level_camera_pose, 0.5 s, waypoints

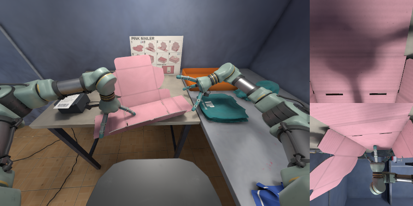R 160 353 477, -86 50 -5, -20 -43 -88, 142, tips 0 -109 127, 94 55 129, -95 55 129. L -222 437 352, -10 99 -2, -77 -6 64, 142, tips 0 109 127, 96 -55 129, -96 -55 128. Base. Camera 1293, 0 67 74, 100 0 0
R540588369414550495480457412142t500500500i500500500m500500500 L445609338490599498423494564142t500500500i500500500m500500500 B500500500

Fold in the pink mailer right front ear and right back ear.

R529595363414550494481456412142i501501499 L444612337482598493424491565142m516507511
